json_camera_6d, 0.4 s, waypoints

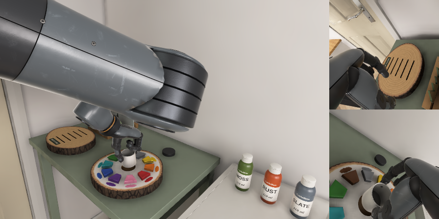R -118 150 696, 2 92 39, 78 -26 57, 27, tips 16 16 124, 26 74 125, 6 45 64, -13 42 57. L -277 -19 881, -3 95 33, 97 -4 23, 24, tips 16 -19 123, 26 -74 125, 6 -44 75, -13 -40 66. Camera 453, 3 -94 -33
{"right": {"position": [-0.118, 0.150, 0.696], "rotation": [-0.626, -0.292, 0.723, 0.779, -0.263, 0.569], "gripper": 0.027, "thumb": [0.016, 0.016, 0.124], "index": [0.026, 0.074, 0.125], "middle": [0.006, 0.045, 0.064], "ring": [-0.013, 0.042, 0.057]}, "left": {"position": [-0.277, -0.019, 0.881], "rotation": [-0.230, -0.324, 0.918, 0.973, -0.044, 0.228], "gripper": 0.024, "thumb": [0.016, -0.019, 0.123], "index": [0.026, -0.074, 0.125], "middle": [0.006, -0.044, 0.075], "ring": [-0.013, -0.040, 0.066]}}

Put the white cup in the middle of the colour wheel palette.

{"right": {"position": [-0.119, 0.161, 0.699], "rotation": [-0.626, -0.299, 0.720, 0.779, -0.258, 0.571], "gripper": 0.012, "thumb": [0.018, 0.028, 0.123], "index": [0.025, 0.062, 0.123], "middle": [0.006, 0.045, 0.064], "ring": [-0.013, 0.041, 0.057]}, "left": {"position": [-0.277, -0.019, 0.881], "rotation": [-0.230, -0.324, 0.918, 0.973, -0.044, 0.229], "gripper": 0.024, "thumb": [0.016, -0.019, 0.123], "index": [0.026, -0.074, 0.125], "middle": [0.006, -0.043, 0.075], "ring": [-0.013, -0.040, 0.066]}}
